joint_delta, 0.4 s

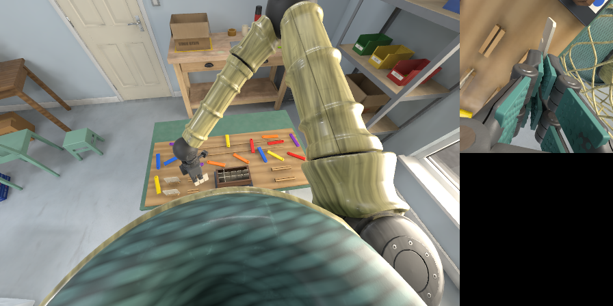R joints 112 10 48 129 -94 -47 6, 455 54 173, -2 1 -100, -96 -27 2, 2. Torso joints 833. Base. Head -15 57. Camera 118 -18 848, 53 -14 -83, -26 -97 0

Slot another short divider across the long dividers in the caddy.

R554608431560513520039498 B500500500
